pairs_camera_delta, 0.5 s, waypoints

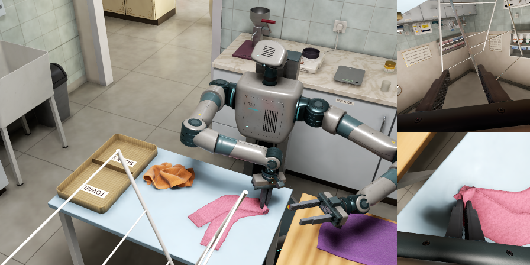R 280 312 1730, -5 81 58, -98 6 -17, 5. L 352 290 1421, -94 8 -33, 31 56 -76, 60. Base. Camera 2092, 0 -81 -59

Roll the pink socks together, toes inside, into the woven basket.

R: position x=+1 y=-3 z=-3 rotation rx=+0.1 ry=+0.0 rz=+0.0 grip=-5 | L: position x=+1 y=-6 z=-5
